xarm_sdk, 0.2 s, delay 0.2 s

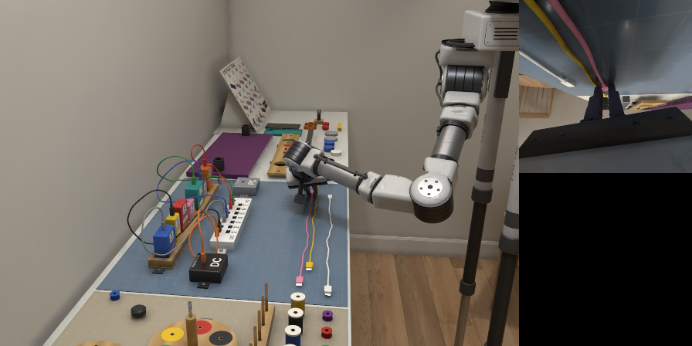R 629 -56 779, -12 -70 -70, 98 0 -17, 11. Base. Camera 552 1435 1381, 15 -93 -34, -99 -15 -2
arm.set_servo_cartesian([629.2, -55.8, 779.3, -166.1, 43.8, 99.8])
arm.set_gripper_position(87)
base.move(0.0, 0.0, 0.0)

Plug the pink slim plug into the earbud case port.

arm.set_servo_cartesian([640.7, -46.6, 831.5, -175.8, 38.4, 86.2])
arm.set_gripper_position(1)
base.move(-0.1, -0.2, 0.0)
